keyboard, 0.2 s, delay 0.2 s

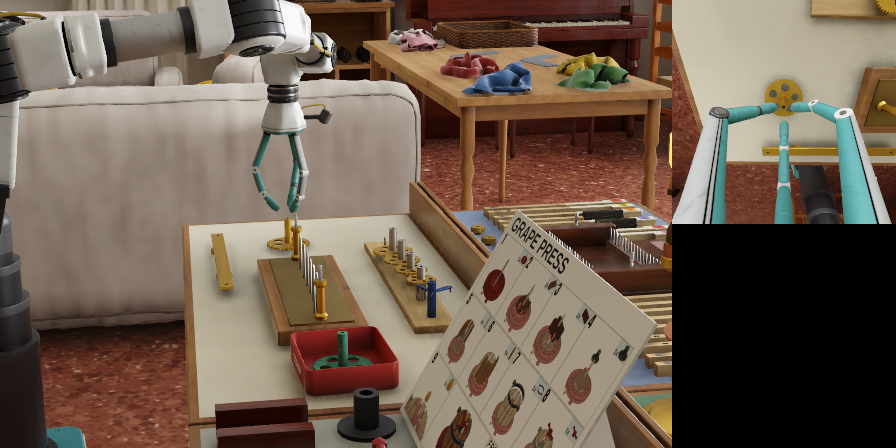R -105 529 2117, 0 100 0, -36 0 -93, 25, tips 0 -19 199, 17 10 200, -17 10 199. Camera 616, 0 26 97, 100 2 0

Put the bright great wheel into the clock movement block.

> d1 f6
